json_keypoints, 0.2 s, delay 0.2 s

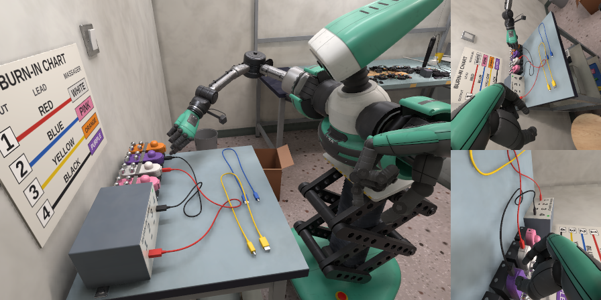R 649 -157 82, 71 -10 -69, 14 99 0, 11, tips 15 28 124, 15 66 126, 7 43 74, -10 40 66, -21 39 59. L 383 397 240, 39 15 -91, -36 93 0, 14, tips 15 -27 124, 15 -67 126, 6 -44 74, -10 -41 66, -22 -39 60. Base. Camera 637 606 489, -19 -85 -49, -97 24 -4
{"right": {"points": [563.6, -145.2, 165.4, 647.2, -172.3, 82.2, 651.4, -141.4, 82.2], "thumb": [14.8, 28.1, 124.2], "index": [15.3, 65.8, 125.6], "middle": [6.6, 42.9, 73.7], "ring": [-9.8, 40.1, 65.8], "little": [-21.2, 39.4, 59.5]}, "left": {"points": [336.0, 379.0, 349.0, 377.2, 412.6, 240.2, 389.5, 381.4, 240.3], "thumb": [15.0, -26.9, 124.2], "index": [15.1, -67.2, 125.6], "middle": [6.5, -43.8, 74.2], "ring": [-9.7, -40.6, 65.6], "little": [-21.7, -38.7, 59.5]}, "base": [0.0, 0.0, 0.000]}

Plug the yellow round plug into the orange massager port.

{"right": {"points": [506.3, -174.7, 204.4, 582.8, -203.0, 115.1, 588.3, -172.9, 115.5], "thumb": [14.9, 28.0, 123.9], "index": [15.3, 65.5, 125.6], "middle": [6.6, 43.0, 73.9], "ring": [-9.9, 40.3, 65.8], "little": [-20.9, 39.4, 59.5]}, "left": {"points": [366.4, 322.6, 314.0, 400.4, 373.4, 209.4, 419.9, 347.1, 208.2], "thumb": [15.1, -26.7, 124.2], "index": [14.9, -67.2, 125.5], "middle": [6.4, -43.9, 74.4], "ring": [-9.7, -40.5, 64.8], "little": [-21.4, -38.6, 59.0]}}
